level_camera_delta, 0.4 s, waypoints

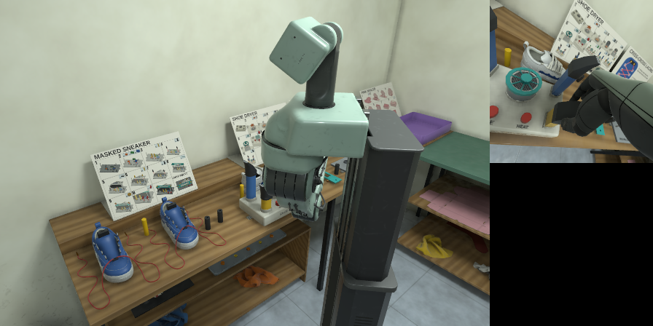R 266 773 1363, 1 100 0, -33 0 94, 23, tips 19 27 148, 20 84 150, 8 54 76, -13 52 67. Base. Camera 952, -1 47 88, 100 1 0

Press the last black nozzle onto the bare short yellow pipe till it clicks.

R500521499499500501485t504536488i506465487m500500500r500500500 B500500500
